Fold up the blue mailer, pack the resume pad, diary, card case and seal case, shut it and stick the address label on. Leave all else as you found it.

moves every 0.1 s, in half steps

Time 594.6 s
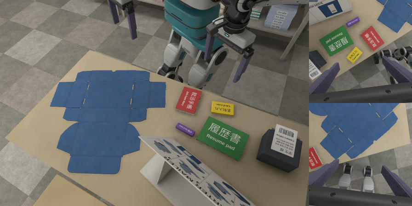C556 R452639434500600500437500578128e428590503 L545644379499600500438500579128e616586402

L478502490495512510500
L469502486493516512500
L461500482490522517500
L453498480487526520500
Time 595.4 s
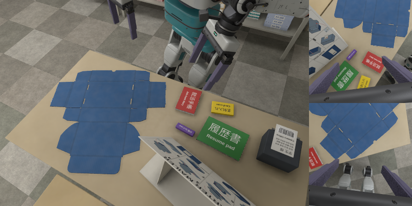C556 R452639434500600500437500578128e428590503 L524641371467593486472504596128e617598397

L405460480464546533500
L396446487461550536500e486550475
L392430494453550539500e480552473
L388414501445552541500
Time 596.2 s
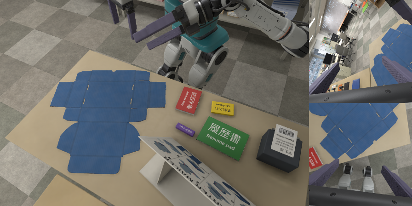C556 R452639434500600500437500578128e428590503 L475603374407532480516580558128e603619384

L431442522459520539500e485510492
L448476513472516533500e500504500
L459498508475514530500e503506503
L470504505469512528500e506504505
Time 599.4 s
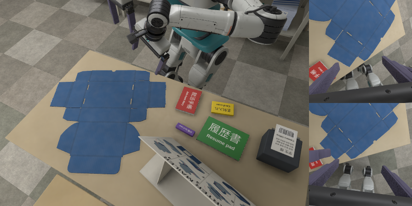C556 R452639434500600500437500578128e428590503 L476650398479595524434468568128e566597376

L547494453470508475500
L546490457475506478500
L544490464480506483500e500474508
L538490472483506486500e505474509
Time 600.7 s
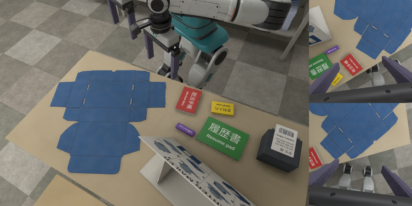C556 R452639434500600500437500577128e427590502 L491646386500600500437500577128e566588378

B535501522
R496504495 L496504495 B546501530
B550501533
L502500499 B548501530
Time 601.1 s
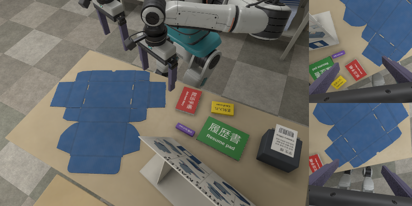C556 R444639414500600500431500572128e414590481 L488646370500600500430500572128e563588369

B539501524
B524501516
L501498504
hold
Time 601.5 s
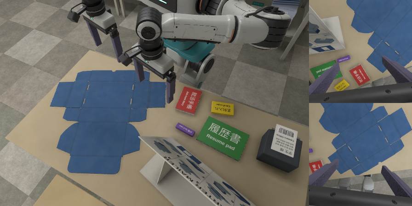C556 R440640401500600500427500568128e407590467 L486647359500600501427499568128e561588363

hold
hold
hold
hold
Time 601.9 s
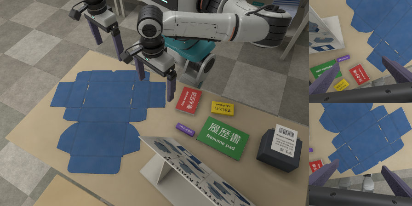C556 R441639403500600500427500568128e407590468 L486646361500600500427499568128e561588363

hold
R465528481495496504462 L487526535501488502462
R432558461487494506500 L474552568501476502500
R419570457485492506500 L469560580501474502500
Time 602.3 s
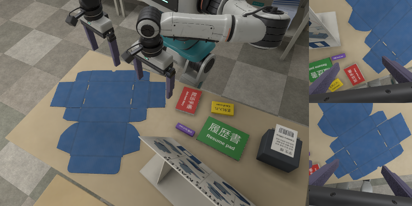C556 R434646398498600496425501567128e405593469 L484652368499600500421499561128e559589363

R421566458485492506500 L472558581501474504500
R423564456485492506500 L474558581503474503500e466498497
R423566456484492509500 L472558581503474503500e456496498
R421568457484492509500 L469558580503474503500e448500499
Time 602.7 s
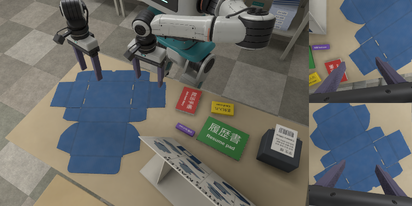C556 R416660389494599485421504561090e400602471 L477665386497600500410497544090e550589362

R421566457483492507500 L472558581504472505500e442500502
R421566457483492507500 L471558579502472506500e435504505
R421566457484492509500 L471558579501474504500e425508507
R421566457484492509500 L472558581503474503500e418512513
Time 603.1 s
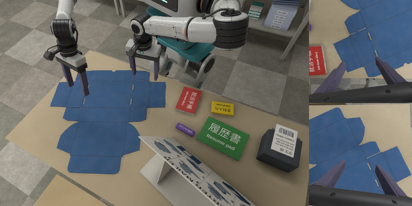C556 R399675380490596473417506555090e398611472 L471678404494600500403494525090e535589363

R423566456483492507500 L471558579503472503500e416514518
R423566456485492506500 L471558579501472504500
R426560459485492506500 L474554574501476504500
R455538474489496505500 L484534546503486503500
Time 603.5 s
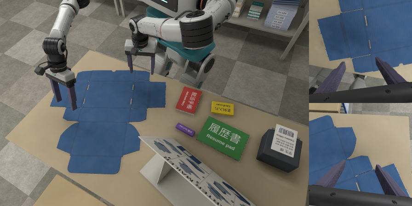C556 R384688372488593464414508550090e400621470 L466689419493600499401493507090e515593369

R485512490
L502498499501498502500
hold
hold
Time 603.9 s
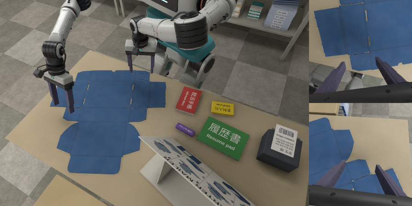C556 R380691369486591461413508549090e400623470 L464692423491600500400491502090e513594370

R500526500 L496528499
R500550500 L496552499
R500554500 L496552501
R501542502 L498542501
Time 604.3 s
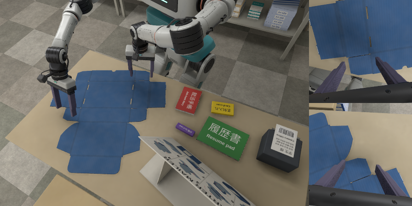C556 R379699369487591461413508549090e401627469 L464701423492600500400492502090e510600370

R502532501 L498534499
R503528503 L497526497
R505516511502500499500 L497514490500504500500
R508508521503502497500 L501508481500508500500
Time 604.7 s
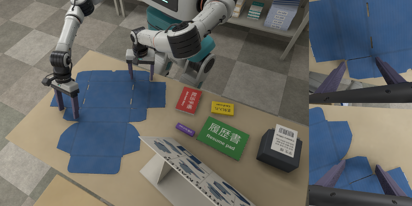C556 R380704370486591461413508549090e401629470 L463705423492600501400492503090e509603370

R506510536508506493500 L509508466499516502500e524494489
R501510546514508490500 L520508453499526502500
R499510554518510489500 L529508444497532503500
R501510562517510487500 L536510439496534501500
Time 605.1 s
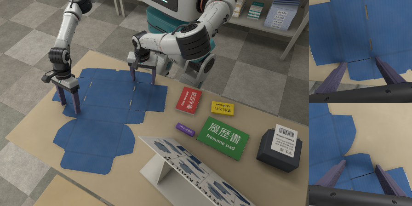C556 R381704379489594469416508553090e398628473 L467705417492600503402491518089e517601366

R505510567517510487500 L536510437496534501500
R509510568517510487500 L533510436496536501500
R515510564517510487500 L527508436499536502500
R520512567517512487500 L523508437499536502500
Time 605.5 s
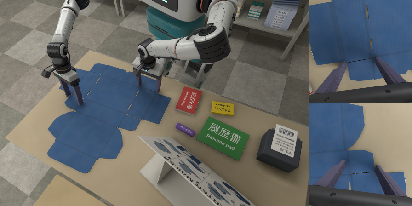C556 R382705392495598480420508559090e394626479 L474705405493600504409492542089e529600362

R525512570516512485500 L517508437499534502500e556516486
R529510571516510485500 L514510433499532502500e558522485
R530512560516510485500 L510510443499532502500
R526508547516510485500 L508506450497530503500
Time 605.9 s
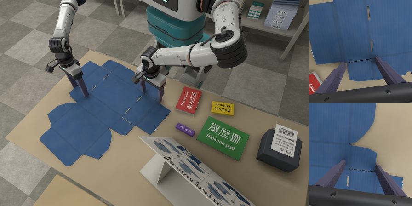C556 R387705405502599489425509565090e391626486 L477705394494600506421492561089e539602359

R510490528 L509490466499520502500
R497472511 L506470477
R492464500500502500500 L480466468
R493476498501502502500 L450476444496500501500
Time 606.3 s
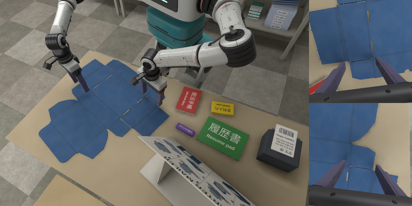C556 R388700408505600494427508568090e390623487 L477700387493600506427491568090e544601359

R492486494501500502500 L436486431496500499500
R494486493499500504500 L434488430496500501500
R494486495497500505500 L436486431494500502500e458502506
R495486497499500504500 L438486431494500502500e457498508
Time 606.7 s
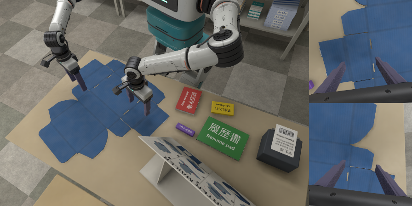C556 R386697407502600493427507568090e390622487 L462697372493600503427493568090e536601360

R493486496499500504500 L436486429494500502500
R494486493 L436486429494500502500
R494486495499500502500 L436484429494500502500
R495488497499500504500 L441486434494500502500
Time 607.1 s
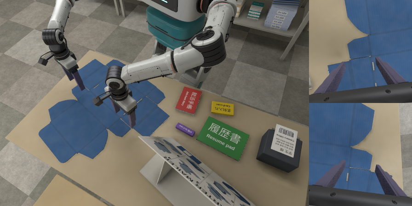C556 R385694406500600492427505568090e390620486 L450695358493600500427495568090e524604362

R498492499 L465492460
L490498486
L499500496
hold
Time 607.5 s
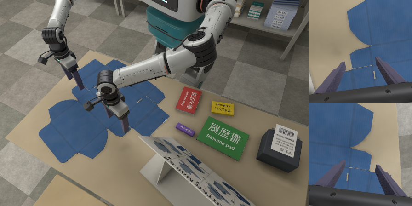C556 R385693406498600492427504568090e390619486 L444693351492600498427496568090e520605364

hold
R502540501505490496500 L502540508505508494500
R502576501510480493500 L504576513507514490500
R502570499508484493500 L501570510506510492500
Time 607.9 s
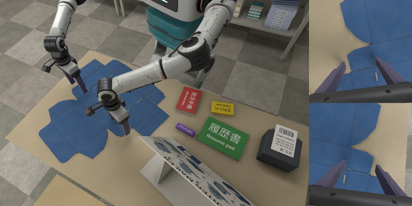C556 R385703406503600497421504561090e392623483 L444703353497600502431497573090e517611365

R503538497 L497538505
R507516496 L496514507
R507506494 L494506508
R510504493 L490506509
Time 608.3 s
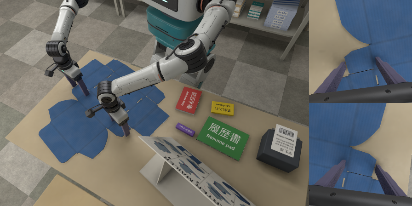C556 R386706406502600498420503560090e393626481 L443706354498600502432497573090e514614366

R512504490498500501500 L488504510499500502500
R508498491488502508500 L492498507489500512500e517474493
R508490491475502516500 L492490507481500522500e541460484
R508482491468500520500 L492482507479500529500
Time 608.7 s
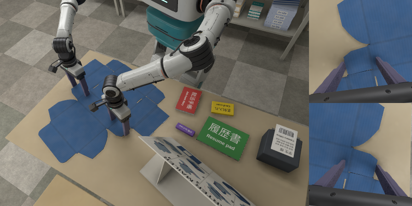C556 R386705405493599487421502561091e391625486 L442705354488599491432498573091e518609364

R512474490466500518500 L490474509480498533500
R515470487465504510500 L487470512487494533500
R516466483465508500500 L481466514496492535500
R517462480469510486500 L478462517510490533500
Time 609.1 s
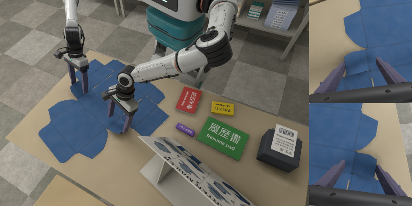C556 R387698403484592464424512564091e386623499 L441698354466592481429488569091e529603361

R521462479474510474495 L476462519522490527495
R524466481480504466500 L478466523530496525500
R516468485484498465482 L482468518533502522482
R520470484488492466500 L482470518534510515500
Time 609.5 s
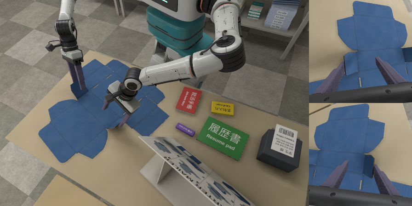C556 R392691399505588452431538562073e385624506 L437691359452588500432462562084e539605359

R525480480492486467486 L477478521532516511468
R530488475495478470500 L472490527529522506500
R534498473499476475492 L470500532524524503492
R537510470501484481500 L466510535520516503500
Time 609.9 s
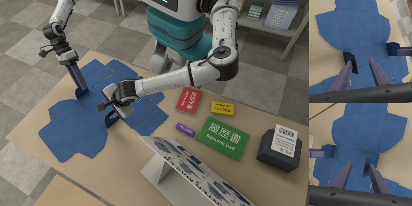C556 R398689394531583453432554551051e386628502 L430689365450583526443447562050e537614358

R535520469502494485500 L465520531515506502500
R531532472502498491500 L469530528508502500500
R526538476 L471538523
R518538482 L480538516
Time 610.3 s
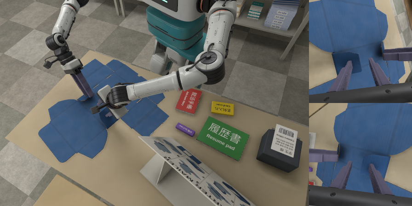C556 R405696388536581454435557550051e389633494 L424696371451582531444443560050e529620360

R511532488 L488532510
R507520494 L495520506
hold
L499504502
R500500500500500500500 L500500500
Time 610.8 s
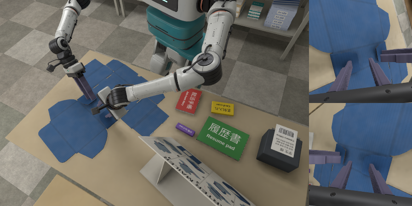C556 R406699387535582454434557550051e390635492 L423699371451582530444444560050e527622361

R495482504507502508500e494470493 L505482496493498492500e492466500
R488460510515502516500 L512460490487498483500e485440500
R477452521519504522500 L521450479482496480500e487432504
R469460528521504523506 L530458473479496477506
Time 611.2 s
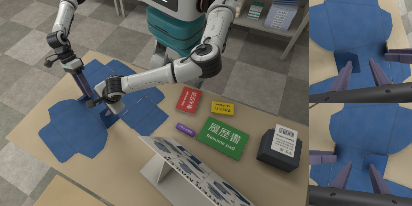C556 R403692389526589462430544556051e389626490 L425692369459588522437455564050e525612361

R467470528521504523500 L531470470478496475500
R471474523521504521520 L528476473481496476520
R476470519524502518500 L521470479484498475500
R482462516525502514540 L516462485488498474525
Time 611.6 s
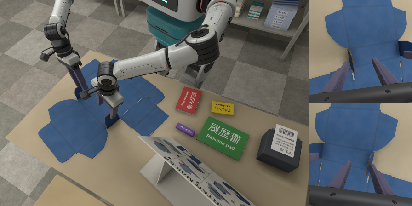C556 R397685395510597477426523563067e390616486 L431685363476597507430477567070e521602364

R487474514517502510500 L516474489492498481500
R492492517509500504500 L519492492499500490500
R495500520506500500500 L522500498500500494500
R499502525506500498500 L523502502501500496500
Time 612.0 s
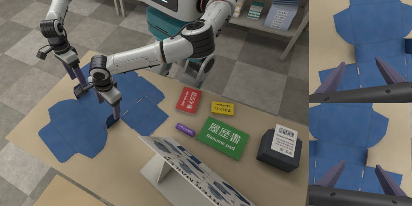C556 R395682398506599486426514566091e391613483 L435682361485599505427486567090e518599366

R505502530506500498500 L529502508501500496500
R510502535506500498500 L535502513502500493500
R514504540506500500500 L539504518502500493500
R517506545506500500500 L542504521503500495500
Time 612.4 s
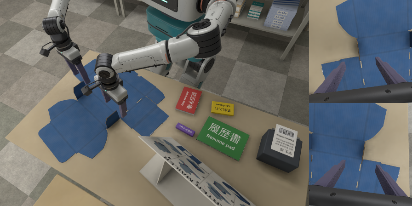C556 R397682406507599490426511566091e389613488 L443683364490599505427489567090e523597364

R522506548506500498500 L545506526501500496500
R528508552506500498500 L549508532500500494500e528484496
R531510558506500498500 L552510537502500493500e528486496
R534512561506500498500 L556512542502500493500e532488495
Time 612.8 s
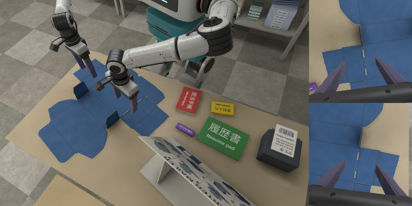C556 R402684418507600494426509567091e386613496 L454684371493600506426491567090e530595363

R540514565506500498500 L562516547502500493500e534492494
R544518571506500498500 L565518550502500493500e534490496
R547522574508500498500 L568520553502500493500
R552524577508500498500 L569522559502500493500
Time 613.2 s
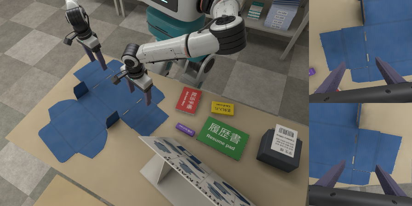C556 R412688433507600498426507567091e384614506 L468688382498600507426494567090e538593362

R557526579506500498500e495502541 L575526564502500493500
R554526578506500498500 L572526562
R533516549 L545518539501500498500
R511506516 L515506514
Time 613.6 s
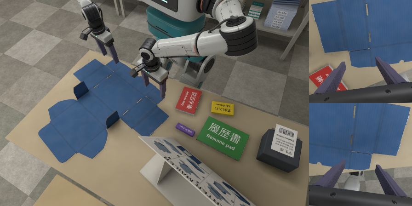C556 R422693448508600501427505568091e383615514 L482693394500600507426495567090e543593361

hold
R499500498
R499506498501500502500 L499506498
R499540496496510507500 L495540497495492504500e486522496
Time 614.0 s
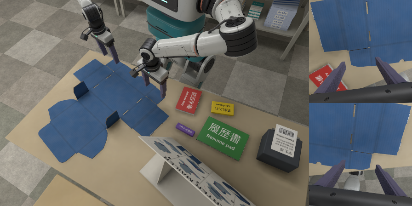C556 R422693448508600502427505568091e383615513 L482693394501600508426495567090e543593361

R498570492493518510500 L490570495489484505500e478544490
R500562494493512506500 L493562498491488505500
R503538495 L494538502
R505516494 L495518506
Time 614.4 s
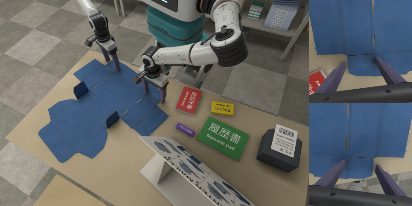C556 R422706447503600498432504574091e384621512 L481706394498600502421497561090e539601359

R507504494 L492504507
R510504491 L490504509
R512502490501500498500 L490504509504500499500
R508496493511500486500 L493498506514500490500
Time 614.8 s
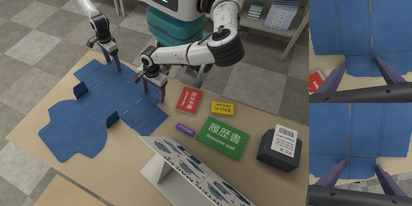C556 R423706446502600499432502574091e384621509 L479706395498600502421497561090e537601360

R508490493520500475500 L493490506524500483500
R508482491521498471500 L492482507530500481500
R512474490518498468500 L490474509533502484500
R516468489513494465500 L489470514535506492500
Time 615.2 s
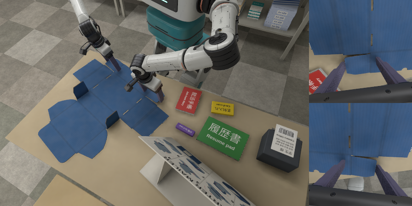C556 R424703446521597515432503573092e384621505 L479703395513597521421497561091e535604360

R519466488504490465500 L487466518535510500500
R523464485491488469500 L483462522531512514500
R525462484477490471494 L480462525526510526495
R524462481467496474500 L478462523522504533500
